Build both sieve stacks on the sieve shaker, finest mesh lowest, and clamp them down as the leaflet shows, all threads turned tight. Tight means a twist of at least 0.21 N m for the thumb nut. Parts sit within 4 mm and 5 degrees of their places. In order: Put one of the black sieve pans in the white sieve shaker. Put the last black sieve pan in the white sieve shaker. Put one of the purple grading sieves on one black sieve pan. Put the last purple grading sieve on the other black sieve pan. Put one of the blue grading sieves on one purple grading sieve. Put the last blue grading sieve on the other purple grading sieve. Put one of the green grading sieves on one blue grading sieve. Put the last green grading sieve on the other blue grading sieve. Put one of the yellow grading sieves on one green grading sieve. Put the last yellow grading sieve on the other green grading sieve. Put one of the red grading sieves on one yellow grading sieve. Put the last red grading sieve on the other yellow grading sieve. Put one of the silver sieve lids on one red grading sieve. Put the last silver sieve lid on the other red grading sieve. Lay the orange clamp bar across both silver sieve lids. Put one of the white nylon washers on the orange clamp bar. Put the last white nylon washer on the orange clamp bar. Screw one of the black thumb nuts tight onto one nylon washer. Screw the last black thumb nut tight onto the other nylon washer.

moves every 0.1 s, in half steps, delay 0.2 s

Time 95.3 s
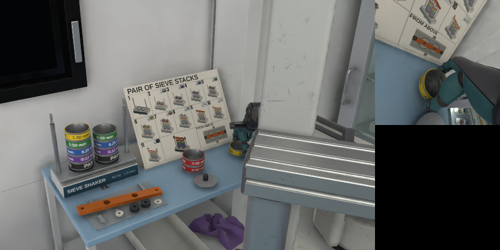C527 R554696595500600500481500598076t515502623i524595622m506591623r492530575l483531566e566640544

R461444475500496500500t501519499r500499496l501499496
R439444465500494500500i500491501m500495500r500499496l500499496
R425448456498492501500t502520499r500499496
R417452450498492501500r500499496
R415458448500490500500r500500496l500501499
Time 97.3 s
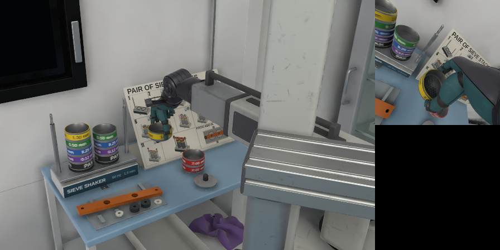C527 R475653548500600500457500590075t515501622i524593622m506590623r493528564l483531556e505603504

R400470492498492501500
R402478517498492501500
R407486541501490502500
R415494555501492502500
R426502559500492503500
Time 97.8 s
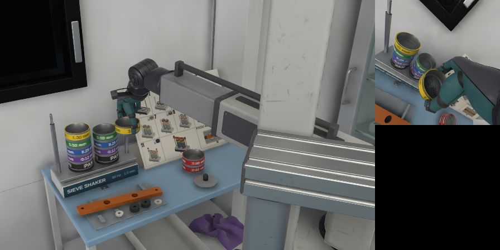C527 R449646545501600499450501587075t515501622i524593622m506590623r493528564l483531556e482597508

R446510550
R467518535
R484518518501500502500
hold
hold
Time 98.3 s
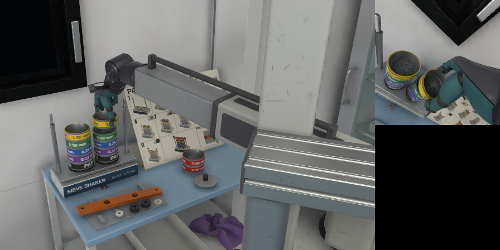C527 R433648556500600499446501584075t515501622i524593622m506590623r493528564l483531556e470600518

hold
hold
hold
R504498505
Ri498491501
hold
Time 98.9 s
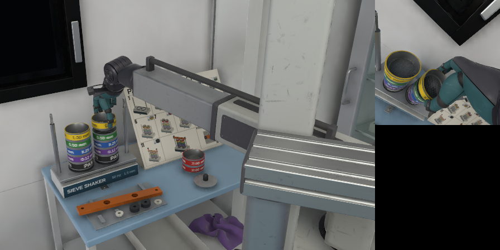C527 R433649557500600500446500584075t515501622i524593622m506590623r493528564l483531556e470600519

hold
Rt502518500i499492502
R504498502t501514500i500494501m501497500
R503504503t501512500i500495501m501498500
R501512504t501517500i499491502m501495500r499501499l500500501
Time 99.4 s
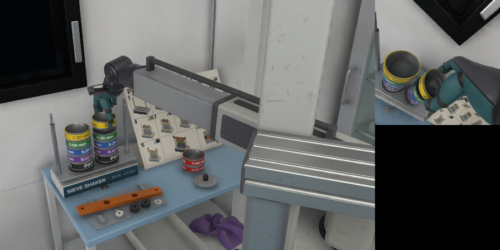C527 R433649557500600500446500584075t516502622i523595622m506590623r493528564l483531556e470600519

R501516504t501519500i499490502m500494500
R503514503
R503514503
R501514502t500520499
hold
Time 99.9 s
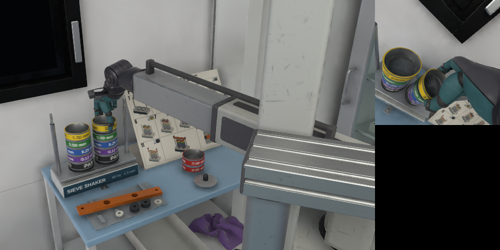C527 R433653558500600500446500584075t516501623i523594622m506590623r492529564l483531556e470604519

R503502500
Rt501520499
hold
Rt501515500i499493501m500496500
Rt500505500i500498500m500499500r500500499
R504500502t500499500i500501500m500501500r500499500
R504498502r499500500
R503494500t500499500m500501500r500501500
R503478500i500501500m500501500r500501500
R506458498t500497500i500503499m500503500r500500499
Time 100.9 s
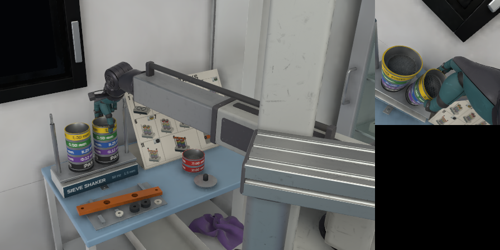C527 R433654558500600500446500584079t515500622i524596622m506591623r492529565l483531557e470604519

R518442490t500494500i500506498m500509500r500500503l500500502
R530438480t500491500i500507498m500512500l500500505
R550456463r499502509l500501510
R566482451l500501506
R580510446r499501507
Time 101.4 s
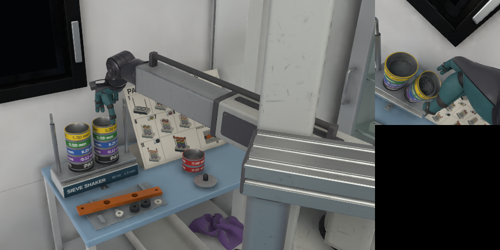C527 R437642555500600500446500584093t515492622i524602620m506602623r492529568l483530560e475594515

R587526451r500501503l500501502
R595536468r500501503l500501506
R599540488
R602542514r500500501l500501502
R604542531l500501501
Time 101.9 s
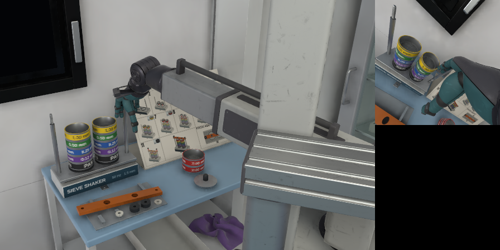C527 R459647543500600500446499584093t515490622i524603619m506604623r491532578l483532569e497600504

R601542543
R601542549
R599542553l500500501
R599542553
R596548553
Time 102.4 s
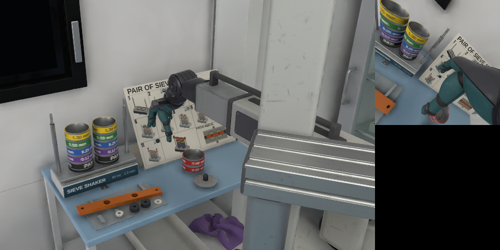C527 R484658552500600500446500584093t515490622i524603619m506604623r491532579l482533570e519609512

R591556550
R574564542
R557568531
R533562517
R514548507
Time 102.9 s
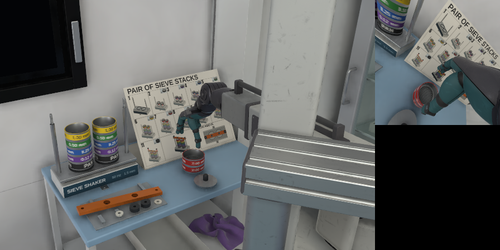C527 R506672564499600500446500584093t515490622i524603619m506604623r491532579l482533570e536622521

R504526502
R503508500
hold
hold
hold
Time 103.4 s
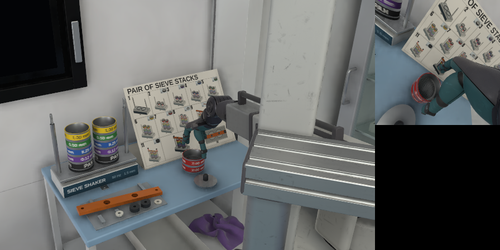C527 R509681566500600500446500584093t515490622i524603619m506604623r491532579l482533570e537627522

R501500502
hold
R500500500
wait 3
R501520502
R501538502
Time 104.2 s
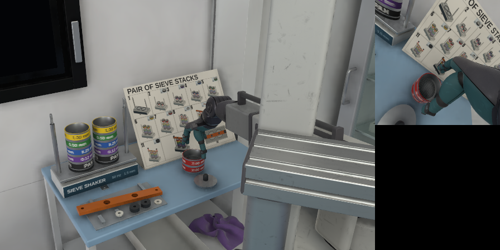C527 R508681566500600500446500584093t515490622i524603619m506604623r491532579l482533570e537627522

R501542502
R501532502
R503520500
hold
hold
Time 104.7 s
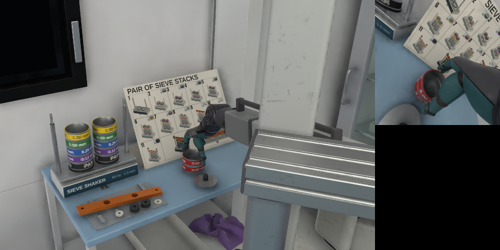C527 R508689566500600500446500584093t515490622i524603619m506604623r491532579l482533570e536635522

R501498502
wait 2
Rt500504500i500497501m500497500
Rt500507500i500494502m500494500
Rt500510500i500491503m500491500
Rt500510500i500490503m500490500
Rt500501500i500499500m500500499
